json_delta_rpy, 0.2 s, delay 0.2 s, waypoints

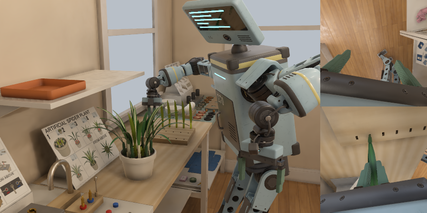R 390 -462 157, 7 23 -97, -96 29 0, 16. L 137 524 227, -1 2 -100, 63 -78 -2, 110. Base. Camera 517 1375 686, -9 -97 -24, -99 10 -2

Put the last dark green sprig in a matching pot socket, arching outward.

{"right": {"position": {"x": -0.4, "y": -0.1, "z": 12.9}, "rotation": {"roll": 0.3, "pitch": -0.1, "yaw": 0.4}, "grip": 0.08}}
